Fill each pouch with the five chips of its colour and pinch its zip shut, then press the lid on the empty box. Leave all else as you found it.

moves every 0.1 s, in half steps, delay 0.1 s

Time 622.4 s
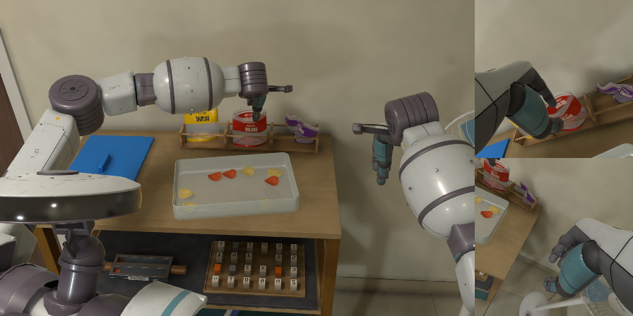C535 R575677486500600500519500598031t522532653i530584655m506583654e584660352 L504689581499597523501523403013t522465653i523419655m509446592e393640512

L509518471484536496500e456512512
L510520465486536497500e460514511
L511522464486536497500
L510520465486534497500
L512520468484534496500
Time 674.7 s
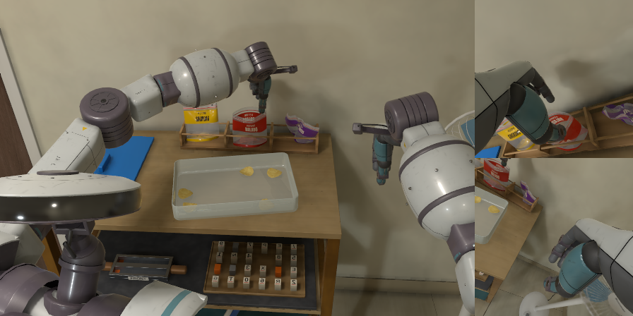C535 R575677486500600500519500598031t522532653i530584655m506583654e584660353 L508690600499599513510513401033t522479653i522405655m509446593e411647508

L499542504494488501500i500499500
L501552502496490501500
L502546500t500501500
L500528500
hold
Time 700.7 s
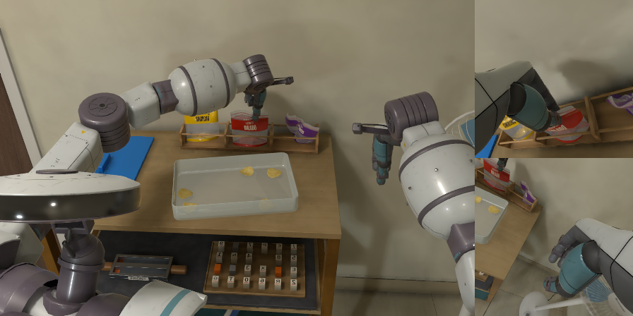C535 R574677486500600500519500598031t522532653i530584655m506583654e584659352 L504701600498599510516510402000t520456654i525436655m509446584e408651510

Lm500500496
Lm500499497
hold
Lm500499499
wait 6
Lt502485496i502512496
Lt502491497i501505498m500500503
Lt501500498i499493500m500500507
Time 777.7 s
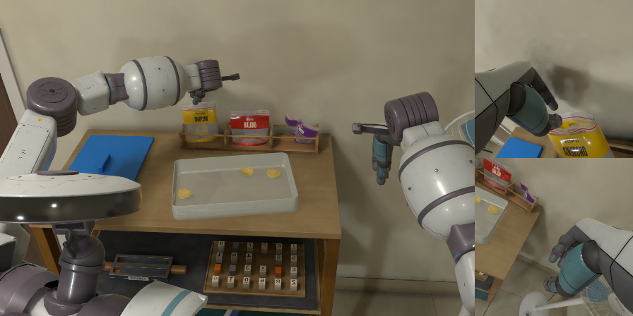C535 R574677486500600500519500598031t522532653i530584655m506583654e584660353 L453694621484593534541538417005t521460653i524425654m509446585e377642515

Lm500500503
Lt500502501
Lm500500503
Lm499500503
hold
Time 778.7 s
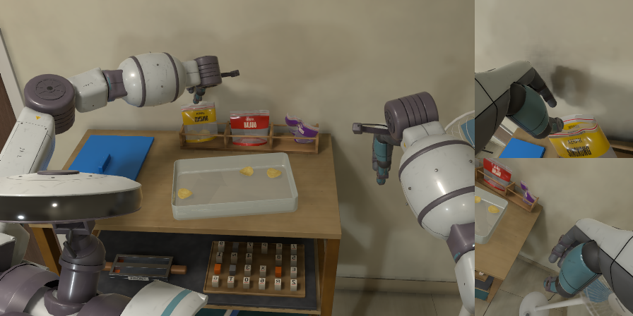C535 R575677486500600500519500598031t522532653i530584655m506583654e584660353 L453689619484593534539537416013t521466654i523419654m509446593e376640514

L496492474491534502500
L493500469491536502500
L494502457489536502500e425488494
L496500448489536502500e424486490
L497500446489536502500
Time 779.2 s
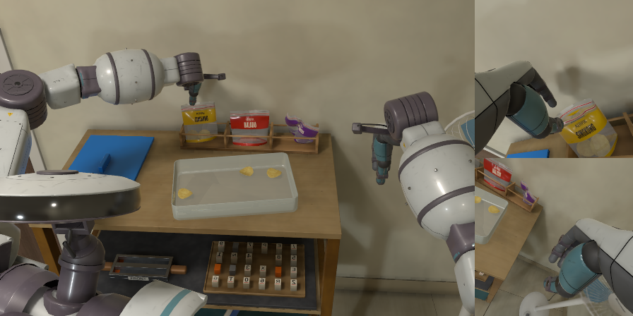C535 R574677486500600500519500598031t522532653i530584655m506583654e584660353 L452687610491595530511531406013t521466654i523419654m509446593e359635513

L496506450489536502500
L497506462489536502500
L497506477489536502500
L497506479489536503500e458508494
L496508472489536503500e461504492
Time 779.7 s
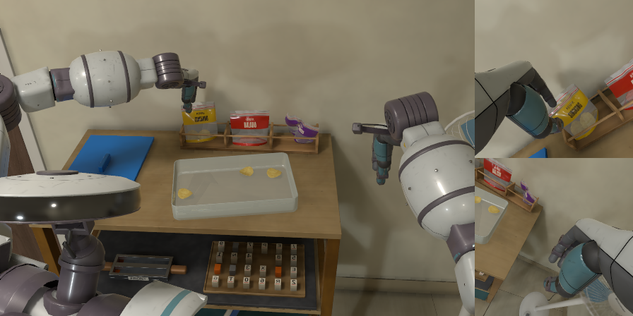C535 R574677486500600500519500598031t522532653i530584655m506583654e584660353 L452688599498597524478523405013t521466654i523419654m509446593e343636511

L496510464489536502500e457508492
L495512460489536502500e455512491
L496512458489536502500
L498512458489536502500
L498514458489536502500
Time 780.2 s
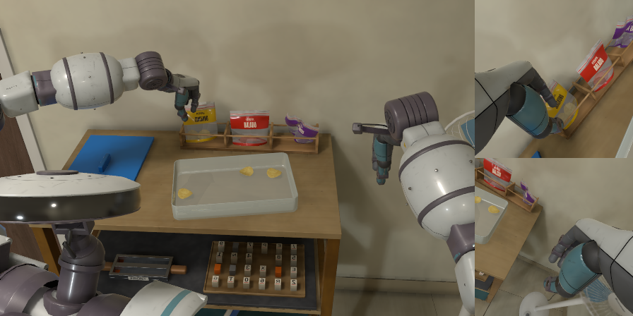C535 R574677486500600500519500598031t522532653i530584655m506583654e584660353 L451691588501599516447514416013t521466654i523419654m509446593e332638509

L498514458489536502500
L498514458487536503500
L498514458487536503500e486514499
L498512458489536502500
L498512456489536502500
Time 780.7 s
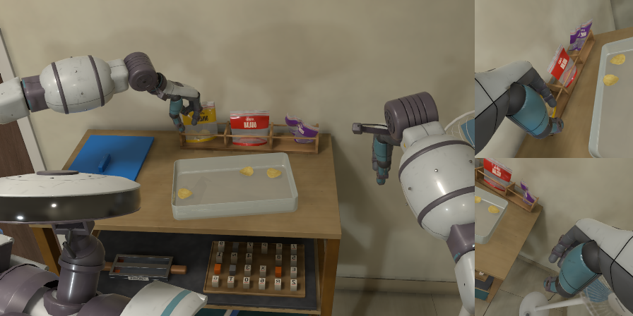C535 R574677486500600500519500598031t522532653i530584655m506583654e584660353 L451695577502600506422506438013t521466654i523419654m509446593e326643508

L498514456489536503500
L498514458489536503500
L498514458487536503500e499520504
L498516456487536503500e503518505
L500514457489536503500
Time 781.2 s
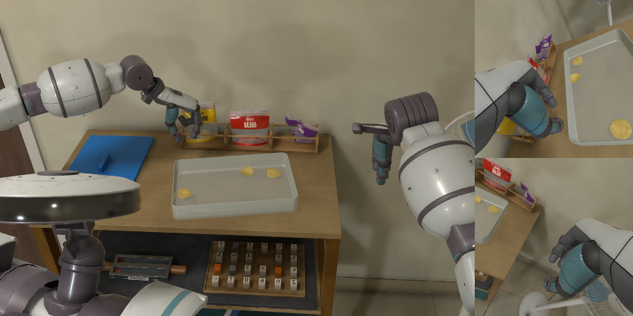C535 R574677486500600500519500598031t522532653i530584655m506583654e584660353 L450698565500600497406499466013t521466654i523419654m509446593e323649509

L498514458489536503500
L498514458489536503500
L498514456488536505500
L500512459488536505500e522510512
L501512463489536503500
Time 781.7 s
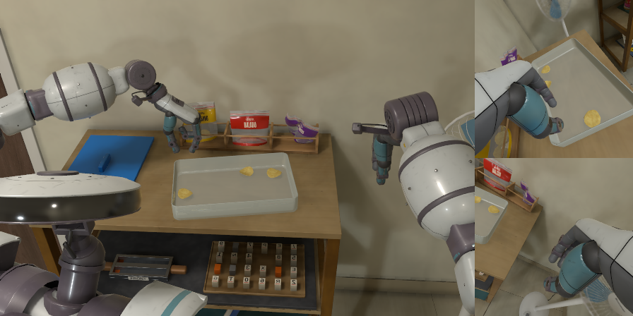C535 R574677486500600500519500598031t522532653i530584655m506583654e584660353 L449701553494599490400494500013t521466654i523419654m509446593e326654511

L503510472489534503500
L500510482489534503500
L501508488488536505500
L501506488488538505500e548506514
L502522474491534504500
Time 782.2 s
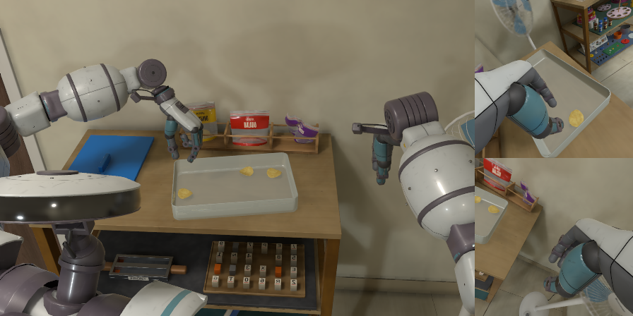C535 R574677486500600500519500598031t522532653i530584655m506583654e584660353 L449703546487598484406493533013t521466654i523419654m509446593e334658514

L501546455493526504500
L497566452493520502500
L497574468495518503500e505534503
L499560487496512501500e513522505
L501530496e506508501
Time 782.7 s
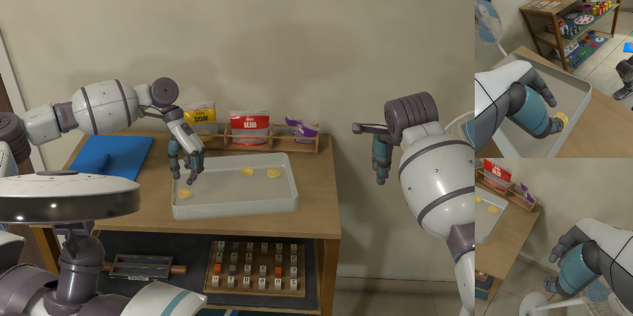C535 R574677486500600500519500598031t522532653i530584655m506583654e584660353 L449718537481596482415493553013t521466654i523419654m509446593e338665516

Le500502500
hold
L500500500
hold
hold
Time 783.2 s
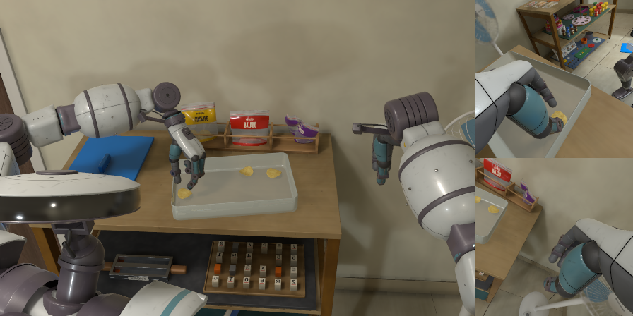C535 R574677486500600500519500598031t522532653i530584655m506583654e584660353 L449719537481596481416494554012t521465654i523419654m509446593e339666516

L502498500
hold
hold
hold
L499524496
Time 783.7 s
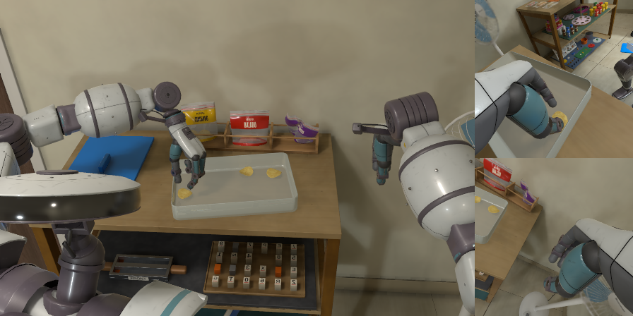C535 R574677486500600500519500598031t522532653i530584655m506583654e584660353 L449719537481596481416494554012t521465654i523419654m509446593e339666516

L499548494
L499550496
L500532498
L500516498
hold
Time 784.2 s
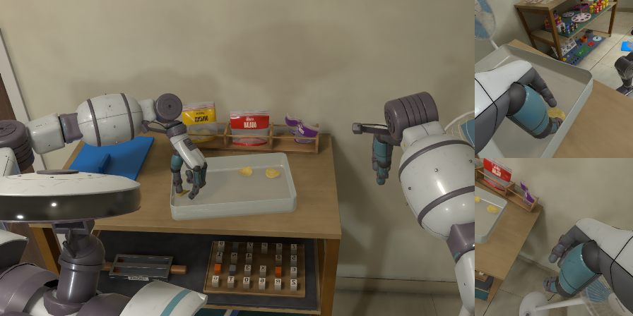C535 R574677486500600500519500598031t522532653i530584655m506583654e584660353 L449728536481596481416494554012t521465654i523419654m509446593e339671516

hold
Li500499501
Lt500497500i500500501
L498502501499500498500t500494500i500503501
L495502503495500495500i500505500
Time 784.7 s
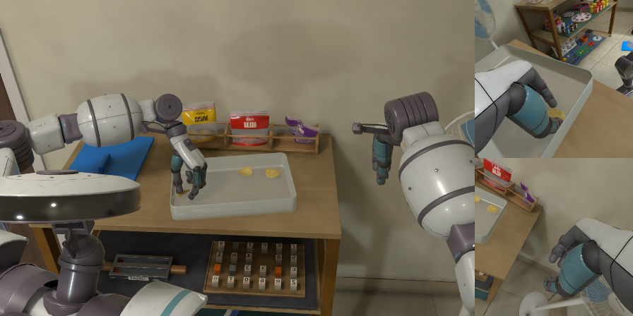C535 R574677486500600500519500598031t522532653i530584655m506583654e584660353 L449728536481596481416494554011t521464654i523420655m509446593e339671516

L495502503495500495500t500494500i501507500
L495502503499500498500t500495500i501507500
Lt500495500i501506500
L498504501t500494500i501507500
Lt500494500i501507500
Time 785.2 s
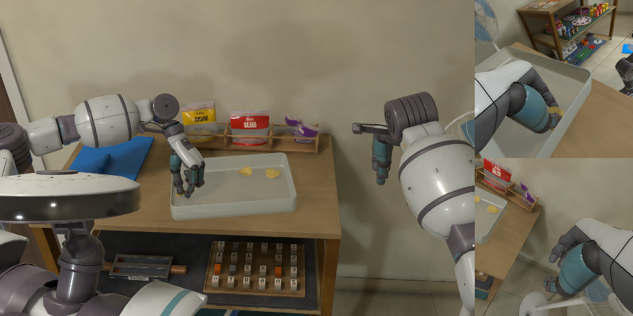C535 R574677486500600500519500598031t522532653i530584655m506583654e584660353 L448728537484597479416498554000t522456654i524429655m509446593e337672516

L498504501t499498499i500503499
L498504501t500496498i501506497m500500498e498494500
L496504501m500501496
L498502501t499494498i501507498
L500500502m500500496
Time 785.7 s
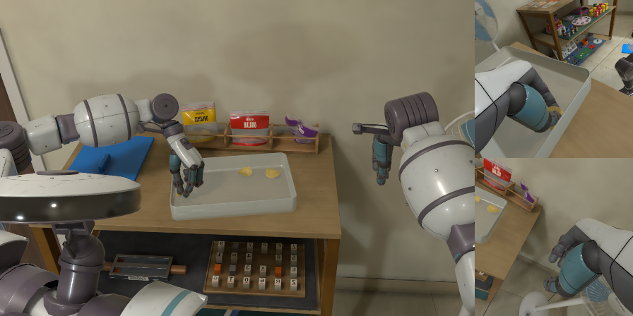C535 R575677486500600500519500598031t522532653i530584655m506583654e584660353 L447728537484597479416497554000t522453653i525431655m509446590e337671516

L500498500t500495499m500500496
L500496500
L500496500t501496499i501505498m500500496
L500492500t501497499i501504499m500499498
L505484497
